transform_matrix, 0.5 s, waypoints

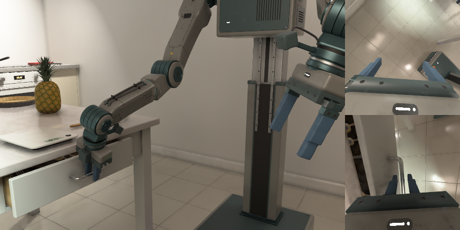R 649 -319 670, -17 -36 -92, -1 93 -36, 26. L 709 281 901, 13 -35 -93, -80 -59 11, 110. Camera 1243 394 1047, -81 -55 -21, -56 83 -1
right matrix: -0.986 -0.014 -0.166 0.649 0.048 0.932 -0.359 -0.319 0.160 -0.362 -0.918 0.670; gripper: 0.026
left matrix: 0.591 -0.796 0.128 0.709 -0.726 -0.594 -0.346 0.281 0.351 0.111 -0.930 0.901; gripper: 0.110

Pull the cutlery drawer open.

right matrix: -0.986 -0.014 -0.166 0.649 0.047 0.932 -0.359 -0.319 0.160 -0.362 -0.918 0.670; gripper: 0.000
left matrix: 0.591 -0.797 0.129 0.709 -0.726 -0.594 -0.346 0.281 0.352 0.110 -0.929 0.901
